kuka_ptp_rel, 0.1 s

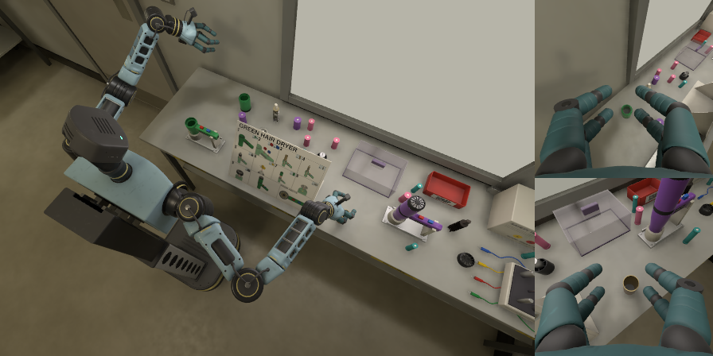R joints 104 122 -107 110 -123 47 -55, 382 -659 984, 59 -42 -69, -58 -82 -1, 56, tips 19 -36 131, 19 36 131, -19 36 131, -19 -36 131. L joints 81 17 -33 66 -115 81 -102, 681 82 1230, 56 -56 -60, -71 -71 0, 30, tips 19 23 131, 19 -23 131, -19 -23 131, -19 23 131. Torso joints 699. Base. Camera -41 -573 1997, 35 21 -91, 47 -88 -2

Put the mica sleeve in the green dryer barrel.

R: PTP_REL {A1 0.08, A2 -0.90, A3 -0.65, A4 -1.65, A5 -0.07, A6 -0.87, A7 0.27}
R: GRIP(55.3)
